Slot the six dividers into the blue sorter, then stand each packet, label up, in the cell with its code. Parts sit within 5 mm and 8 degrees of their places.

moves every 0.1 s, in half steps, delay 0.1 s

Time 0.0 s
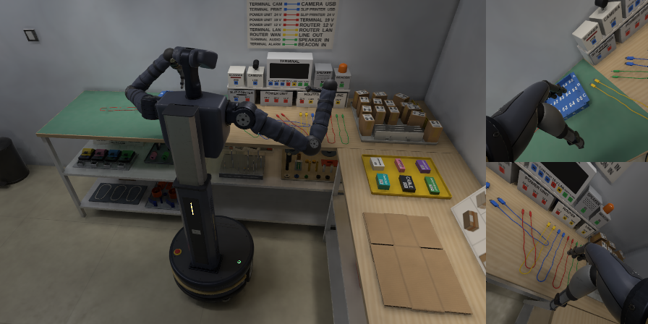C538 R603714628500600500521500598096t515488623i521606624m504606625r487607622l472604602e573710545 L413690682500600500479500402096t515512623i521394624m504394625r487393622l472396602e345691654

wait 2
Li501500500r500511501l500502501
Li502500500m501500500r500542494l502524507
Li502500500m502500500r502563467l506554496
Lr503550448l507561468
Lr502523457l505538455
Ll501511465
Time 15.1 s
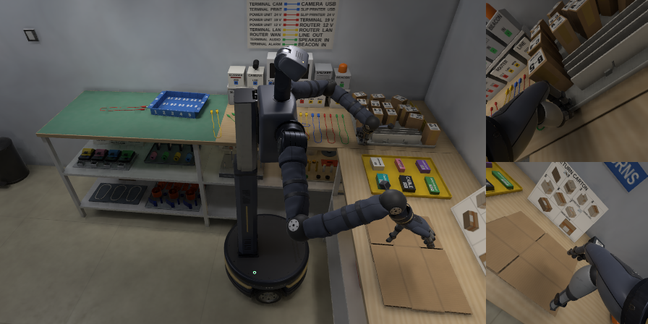C538 R631714414500600500600500501096t515488623i521606624m504606625r487607622l472604602e543710425 L668763621501600500487500401000t516458624i524446626m504446625r490457556l478458551e614691654

hold
Lt499485494i498510496m499508496
Lt500499500i500499500m498501500
Lt500501500i500498500m497499500
L494502494t500503500i499498500m498498500
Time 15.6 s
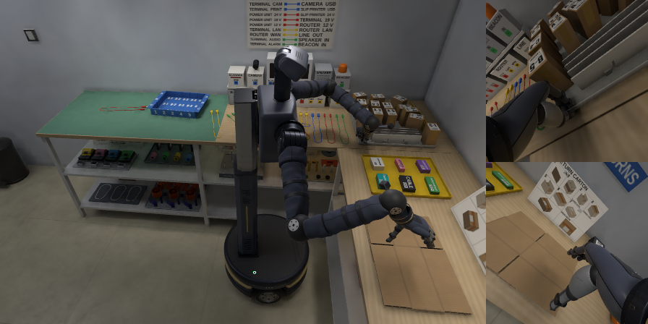C538 R631714414500600500600500501096t515488623i521606624m504606625r487607622l472604602e543710425 L668763621501600500487500401000t517459624i524443626m505444626r490457556l478458551e614691654

Lt500504499i499498499m498498499
Lt499509500i500494499m499493499r500501502l500501501
Lt499510500i500492499m501491499r500503503l501502505
Li500492499m502491499r500501505l500501504
Li500494500m502497500r500501503l501502504
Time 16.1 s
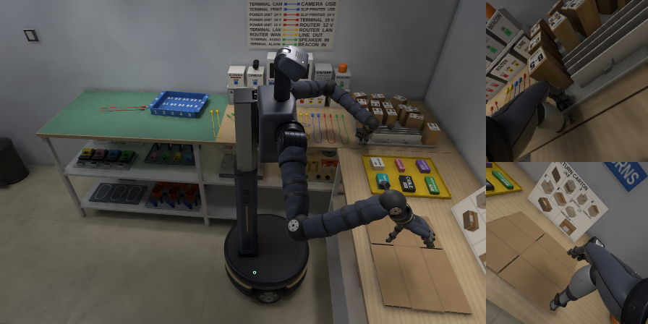C538 R631714414500600500600500501096t515488623i521606624m504606625r487607622l472604602e543710425 L667763620500600500487500401020t515469624i524435625m505433625r490459559l478460554e614692654

Li500498500m501502500r500499504l501501504
L501494502i500501501m501503501r500499504l501501504
L500486500i500502501m500503501r500499503
L500468500m500501500r500500502
L500446500i500502500l500500501
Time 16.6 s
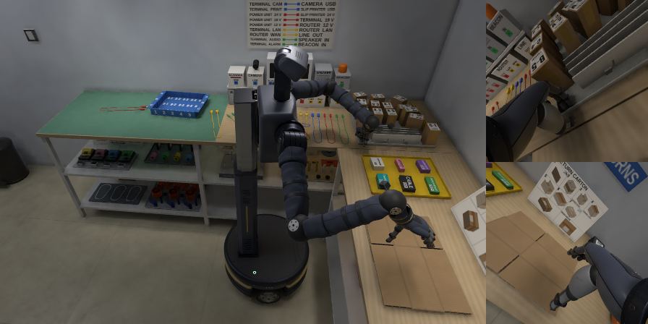C538 R631714414500600500600500501096t515488623i521606624m504606625r487607622l472604602e543710425 L667760621500600500487500401020t515471624i524435626m506436626r490458564l479461559e614690654

L500424500r500501501e501462509
L500410500r500501501e501442509
Re497498499 L498406501500502500500e501422506
L496412500500506500500r500501501e495412508
L488428503501512502500e491422508
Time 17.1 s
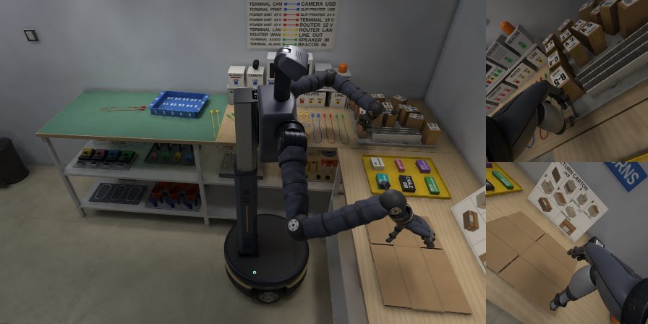C538 R631714414500600500600500501096t515488623i521606624m504606625r487607622l472604602e543710425 L667738621501600500485500401020t515471624i524436626m506436625r490460566l479461560e614674657

L479446504501522502500e483442518
L473464505500530500500e473466533
L468474505500534500500e468480540
L466478506500536500500e467488541
L466478506500538500500e462486544
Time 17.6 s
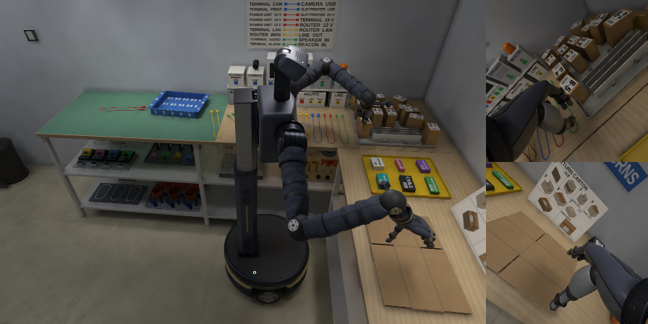C538 R631714414500600500600500501096t515488623i521606624m504606625r487607622l472604602e543710425 L660727622501600500460501409020t515471624i524436626m506436625r490460566l479461560e607664665

L465480505498538501500
L464480506501536502500
L464480506501536502500
L466478506500538500500
L466478506498538501500
